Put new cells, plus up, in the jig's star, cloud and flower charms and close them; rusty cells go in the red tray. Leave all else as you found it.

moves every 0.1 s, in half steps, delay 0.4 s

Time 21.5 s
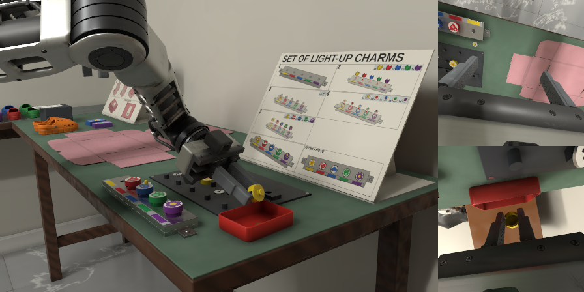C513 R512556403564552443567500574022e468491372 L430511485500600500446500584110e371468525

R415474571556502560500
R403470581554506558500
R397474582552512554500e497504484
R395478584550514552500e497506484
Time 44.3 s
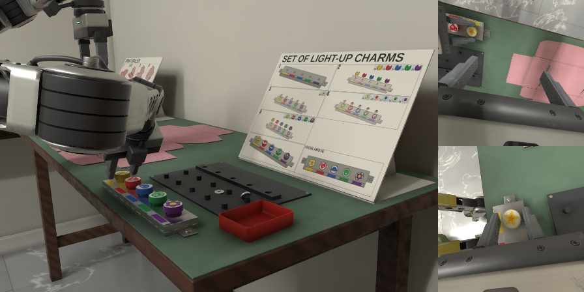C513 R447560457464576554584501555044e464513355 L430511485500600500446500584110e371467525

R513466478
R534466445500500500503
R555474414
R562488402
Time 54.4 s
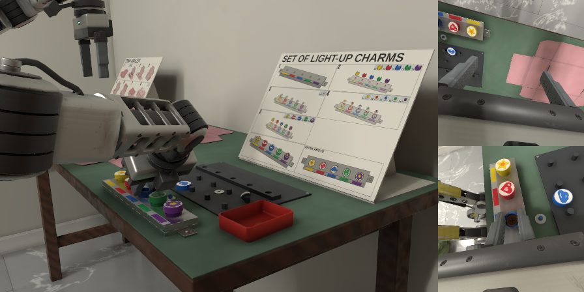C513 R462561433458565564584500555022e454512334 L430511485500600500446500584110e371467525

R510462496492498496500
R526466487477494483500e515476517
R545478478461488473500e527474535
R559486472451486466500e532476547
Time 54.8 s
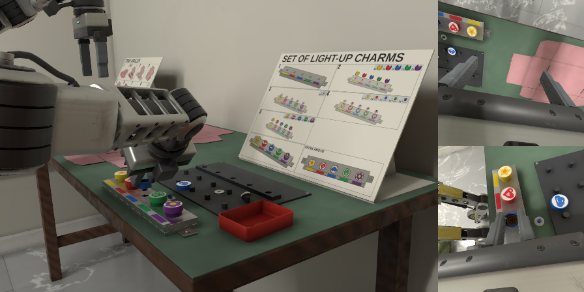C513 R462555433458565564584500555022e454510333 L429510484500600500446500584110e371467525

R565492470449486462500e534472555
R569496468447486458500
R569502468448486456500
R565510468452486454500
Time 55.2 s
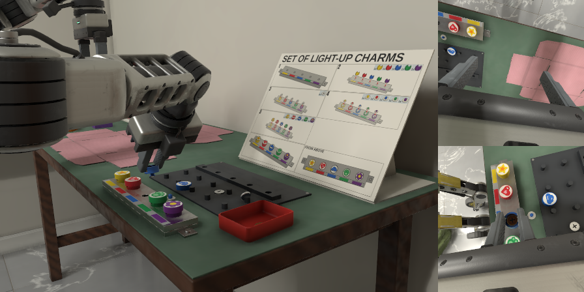C513 R469548429465581547580500560022e458506340 L430510485500600500446500584110e371467525

R563518470454486456500
R555518474461488463500
R545516480469490469500
R533512483479492475500
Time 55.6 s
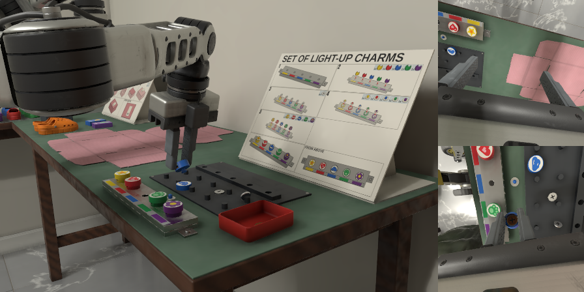C513 R484548423491599510574500568022e464500351 L429511485500600500446500584110e371467525

R520508491485494483500
R510504496
R504502498498500498500
R500500498
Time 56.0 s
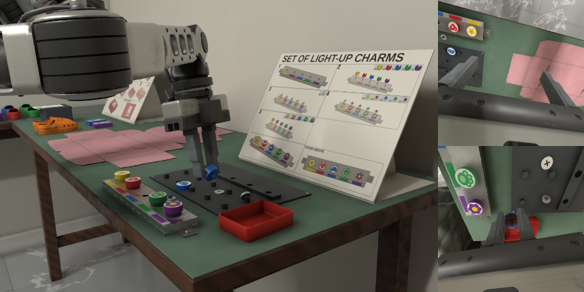C513 R495551417517597484568500573022e466499357 L430511485500600500446500584110e371467525

hold
hold
hold
R510506486492500492500
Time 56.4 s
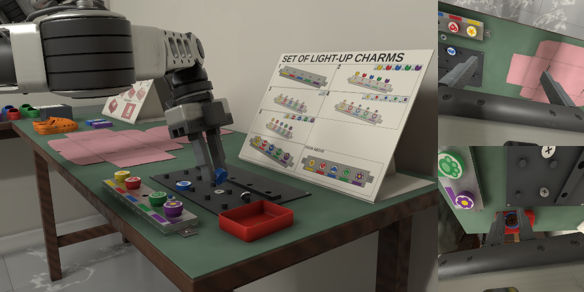C513 R497552416523595479567500574022e466499358 L430511485500600500446500584110e371467525

R525514471483500481500
R536518455475500471500
R542518449469500465500
R544512454465500463500
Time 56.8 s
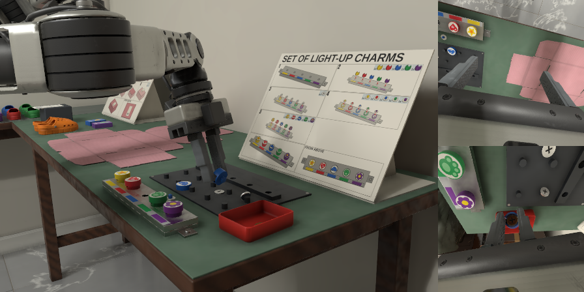C513 R497552415525594477567500574022e466499358 L429511485500600500446500584110e371467525

R539506463465500463500
R529500475467500463500
R519500485469498467500e509496536
R510500490475500473500e507484536 Le500498500
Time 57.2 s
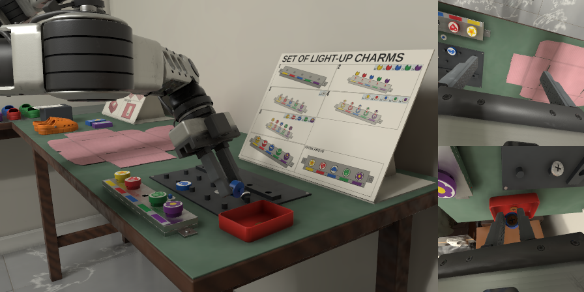C513 R506556405546579459567500574022e466501359 L430511484500600500446500584110e371467525

R506498494485500481500e505484532
R502498498492500492500
hold
hold
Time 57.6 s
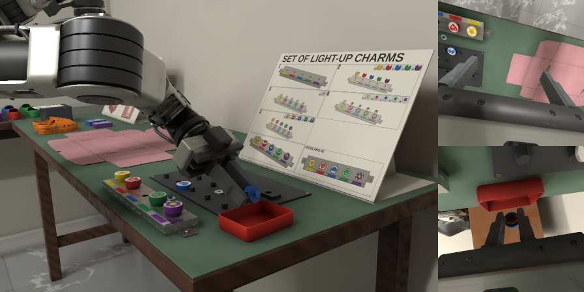C513 R511556401563554444567500574022e468500366 L430511485500600500446500584110e371467525

hold
hold
hold
R496502502510500508500
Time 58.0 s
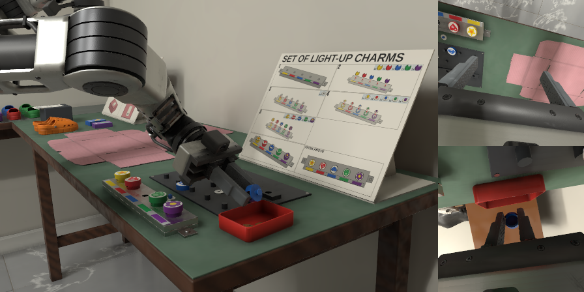C513 R511556401565550442567500575022e468499368 L430511485500600500446500584110e371467525

R492502506519500521500
R481500517531500535500
R469498531540500545500
R450490550548500554500
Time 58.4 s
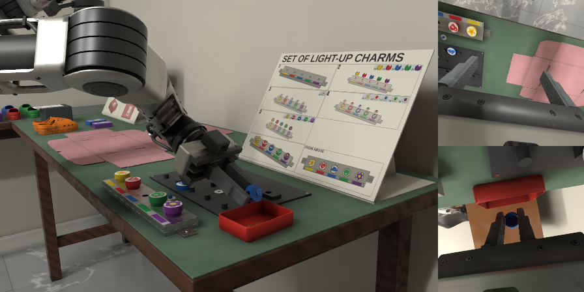C513 R511556401563553443567500574022e468499366 L430511485500600500446500584110e371467525

R436480566552502556500
R428474567554506556500
R424472559554510556500
R422474547554514556500
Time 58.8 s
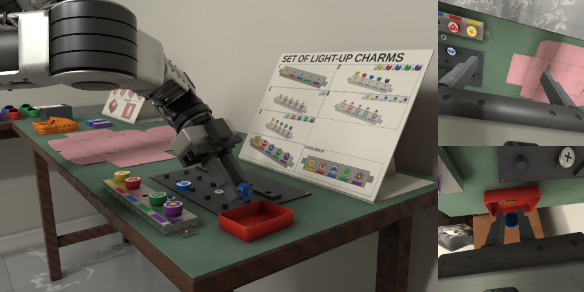C513 R504555408541583463567500574022e466497359 L430511485500600500446500584110e371467525

R420478541556516556500
R421488537558516554500e474520441
R421498537560516552500
R421506537560518550500
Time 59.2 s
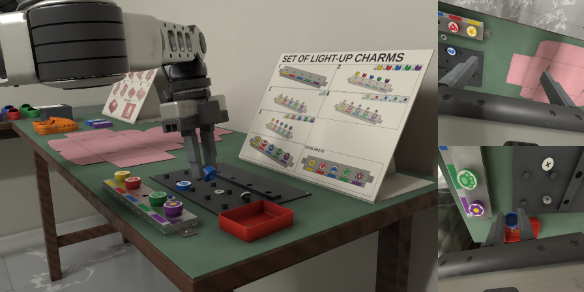C513 R488549421502600499572499570022e464497352 L430511485500600500446500584110e371467525

R425510535558516546500
R441522526547512534500
R461536517531510523500
R480542507516506513500
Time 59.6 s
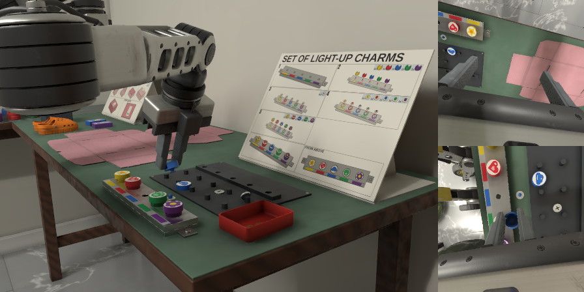C513 R471548429468585542580500560022e459503340 L430511485500600500446500584110e371467525

R494540502
R500530500
R500522500
R498516500
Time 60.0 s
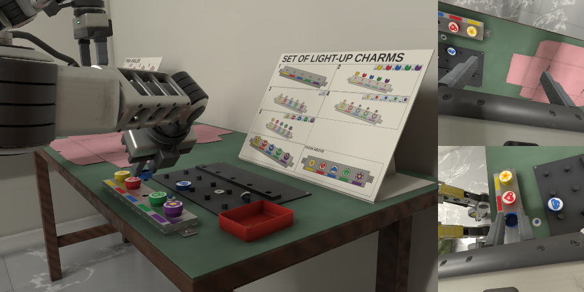C513 R462554433458564564584500554022e454508333 L430511485500600500446500584110e371467525

R498514500
hold
hold
R500500500
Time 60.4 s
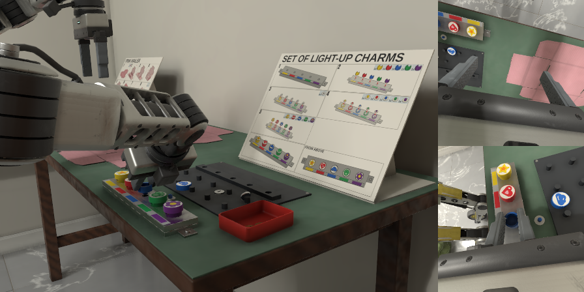C513 R462559433458564564584500554022e454510334 L430511485500600500446500584110e371467525

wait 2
R500504500
R500510500
R500514500
R500522500
R500526500
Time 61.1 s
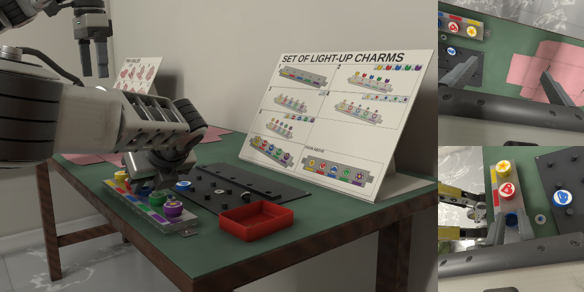C513 R462560433458564564584500554022e454510334 L430511485500600500446500584110e371467525

R500532500
hold
hold
hold
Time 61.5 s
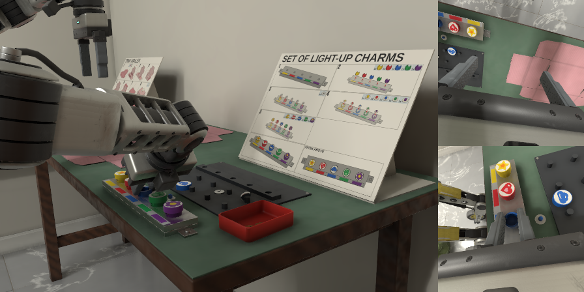C513 R462560433458563565584500555022e454510334 L429510484500600500446500584110e371467525

R500518500
R500508500
R500502500
R500500502498500498513
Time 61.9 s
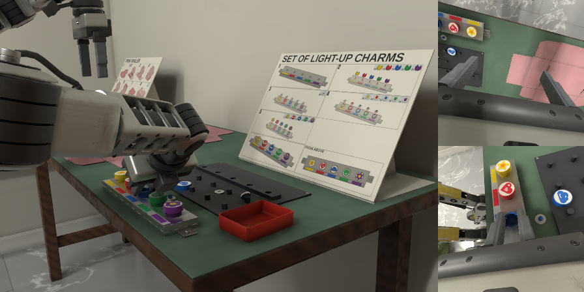C513 R462561433458563565584500555022e454511334 L429511484500600500446500584110e371467525

hold
hold
hold
R500496498
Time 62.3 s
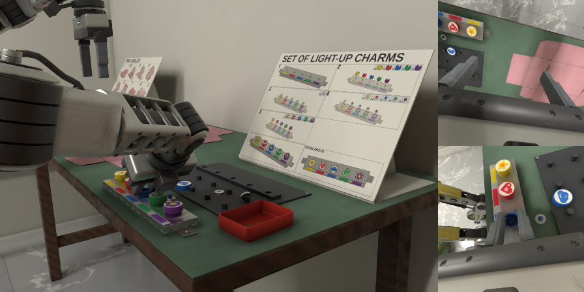C513 R462561433458564565584500555027e454511334 L430511485500600500446500584110e371467525

R498478498
R506458500498500500500
R536454511494496496500e519482525
R569466521490492494493
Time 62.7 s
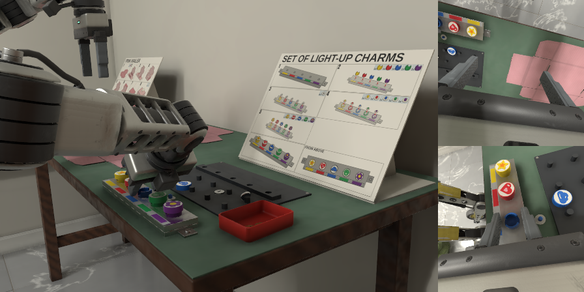C513 R462560433458564564584500555035e454510334 L430511485500600500446500584110e371467525

R597494529488490492500
R611518532488490492500
R603528530488492492500
R587526525490494492500
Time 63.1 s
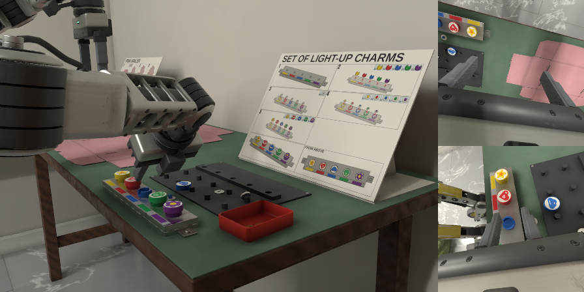C513 R469552435458568561582500557028e458508339 L429510485500600500446500584110e371467525

R563520518492496494500
R542514512494498496500
R520508505
R506502500500500498500
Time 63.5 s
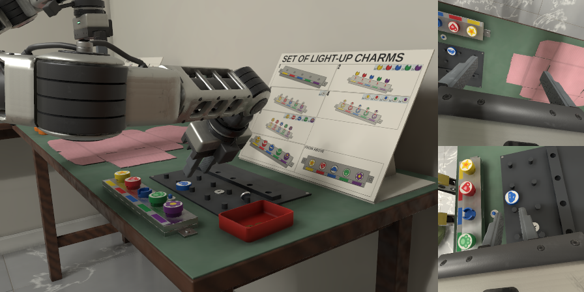C513 R490556441458574552578500562028e466509358 L430511485500600500446500584110e371467525

hold
hold
R502514500
R502528500
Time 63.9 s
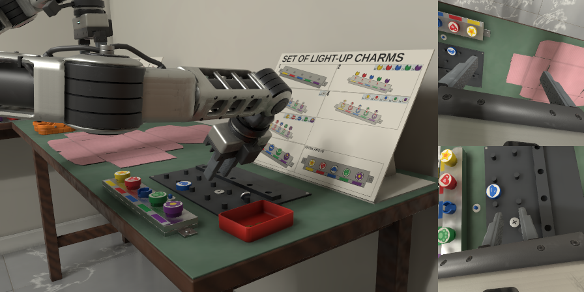C513 R496558443459576550578501563028e467510365 L430511485500600500446500584110e371467525

R502532500
R500530500
R500520500
R500514500
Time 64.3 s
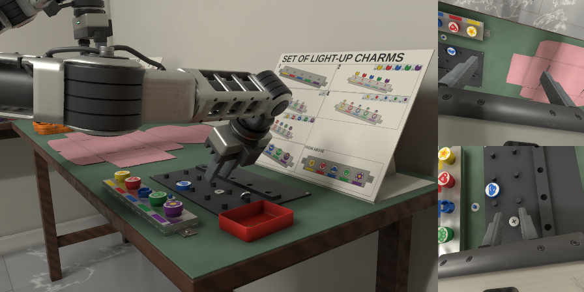C513 R496561443459576550578500563028e467511365 L430511485500600500446500584110e371467525

hold
hold
R500504500500500500489
hold
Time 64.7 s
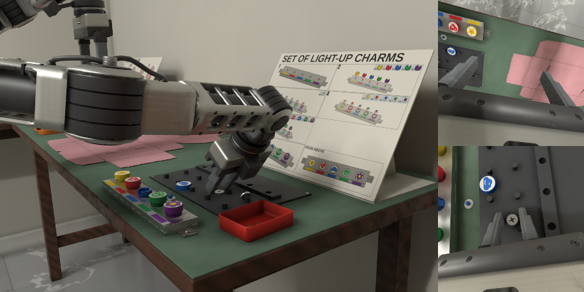C513 R496565443459576550578500563028e467513366 L430511485500600500446500584110e371467525

hold
hold
R500504500498500500497
hold
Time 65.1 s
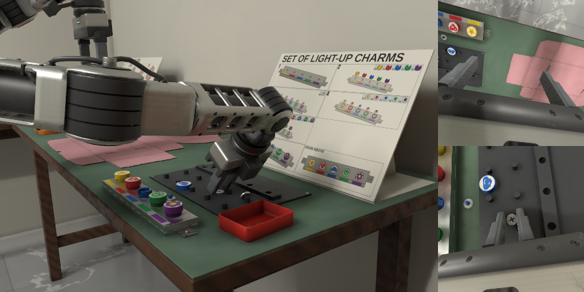C513 R496565442459576550578500563019e467513366 L429511485500600500446500584110e371467525

hold
R500498500
R500490500
R500470500
R494454500
R466446491500504500500e492470450
R435446480500508500500e485468421
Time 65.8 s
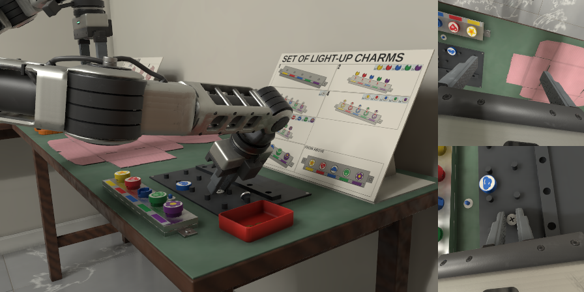C513 R496565442459577550578500563019e467513366 L430511485500600500446500584110e371467525

R403464470502510500500
R385486468502510500500
R385502466500508502500
R401508470500506502500
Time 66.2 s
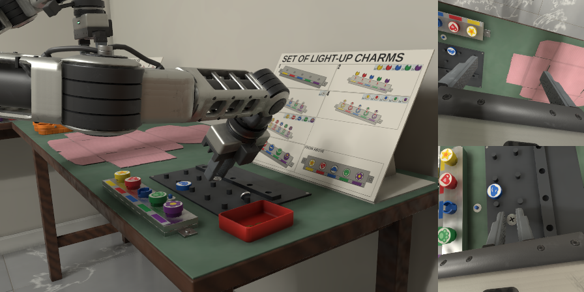C513 R492555441460577550579500561019e465507356 L430511485500600500446500584110e371467525

R435522482500504502500
R466532491
R488530498
R498522498
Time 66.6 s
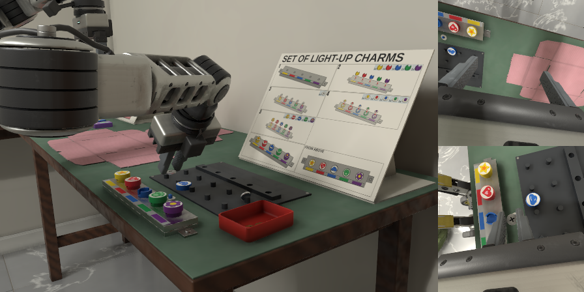C513 R469552434464577553583500556019e457506338 L429511485500600500446500584110e371467525

R500514500
R500512500
hold
R502502500500502500510
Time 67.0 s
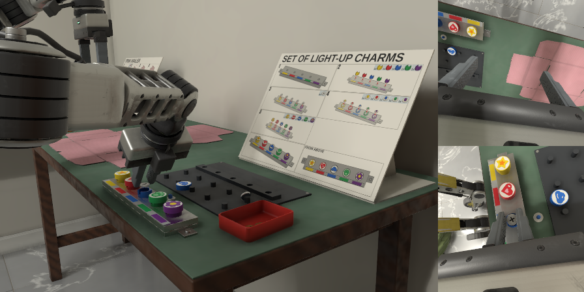C513 R462558433464576554584500555019e456507336 L430511485500600500446500584110e371467525

hold
R500500500500500500500
hold
hold
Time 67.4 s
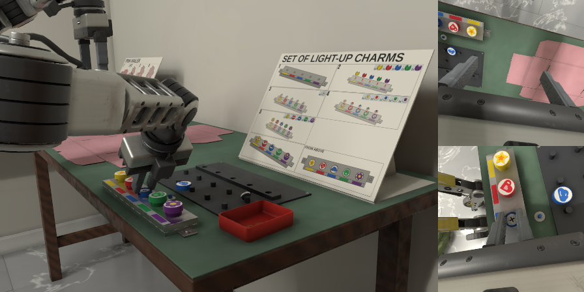C513 R462560432464576554584500555024e456508336 L430511485500600500446500584110e371467525

R502480502
R508464506
R531476521
R551500534e526498543
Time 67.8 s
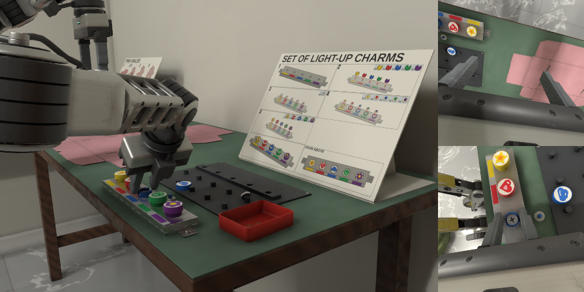C513 R462560432464576554584500555029e456508336 L430511485500600500446500584110e371467525

R549510534
R533510521500500498500
R516508511
hold
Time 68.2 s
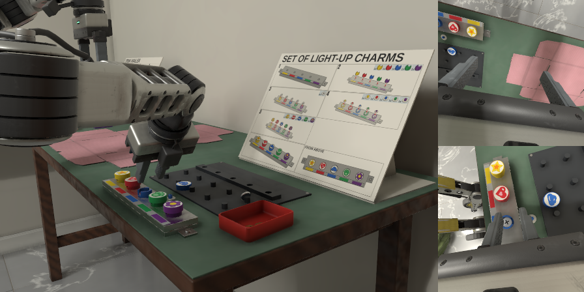C513 R468556437464576554584501555029e459507341 L430511485500600500446500584110e371467525

hold
R500500498
hold
hold
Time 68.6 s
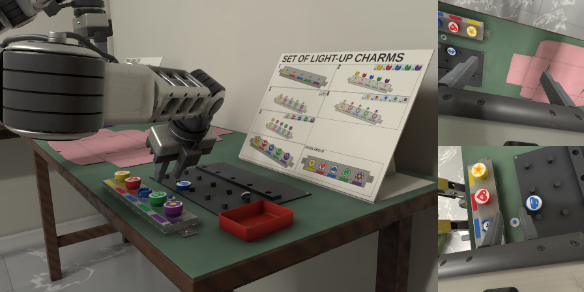C513 R472557440465576554584500555029e461507345 L430511485500600500446500584110e371467525

R500514500500500500487
R500528498
R500534498
R502530500
R502522500
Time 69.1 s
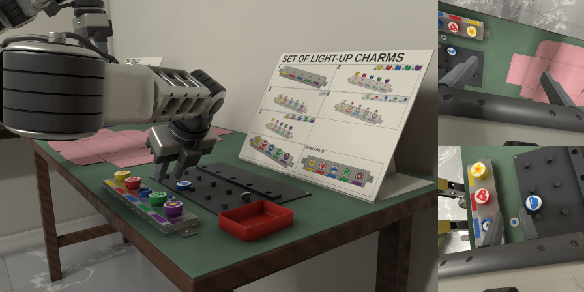C513 R473557440465576554584500555029e461508345 L430511485500600500446500584110e371467525

R500512500
R498506500
hold
hold
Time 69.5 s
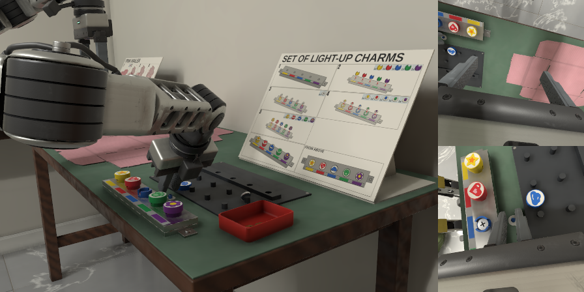C513 R473564439465576554584500555016e461510346 L430511485500600500446500584110e371467525

R502500500500500500491
hold
hold
hold
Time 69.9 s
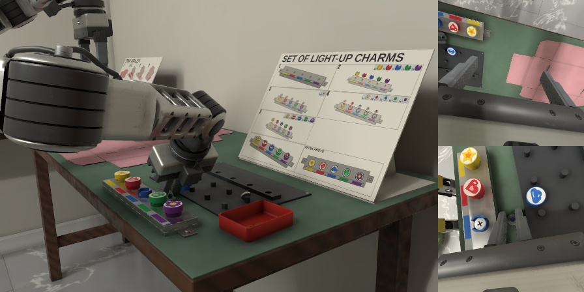C513 R473565439465576554584500555016e461510346 L430511485500600500446500584110e371467525

R498500502500500500497
R498500502500500500505
R500500500
hold
